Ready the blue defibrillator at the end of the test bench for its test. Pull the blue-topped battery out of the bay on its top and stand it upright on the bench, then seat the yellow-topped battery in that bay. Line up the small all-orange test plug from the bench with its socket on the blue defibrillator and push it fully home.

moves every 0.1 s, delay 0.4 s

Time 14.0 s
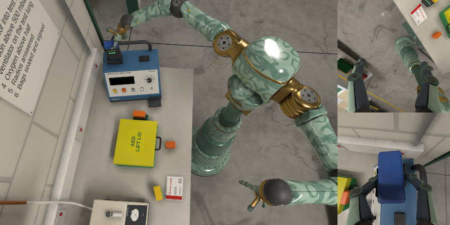C568 R428722438439579491486501599029t500477596i500516596e514666442 L569690255500600500435500576083t500550596i500451597e630663263

R543491462499485500500
R542493462499485500500
R541495461500485500500
R542498461500485500500
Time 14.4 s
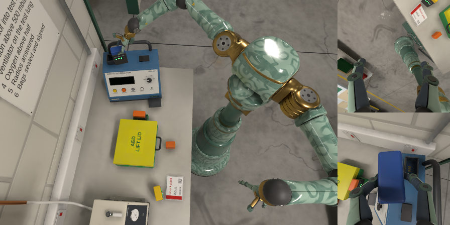C568 R441720424441579481469501595029t500477596i500516596e521657447 L569690255500600500435500576083t500550596i500451597e630663263

R542500461500485500500
R542503462500485500500
R542506463499485500500
R541511463499485500500
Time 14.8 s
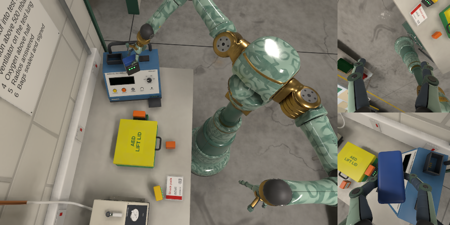C568 R458719407447579468449501586029t500477596i500516596e526649448 L569690255500600500435500576083t500550596i500451597e630663263

R539516464500485500500
R538521465500485500500
R536526468500484500500
R533531470500484500500
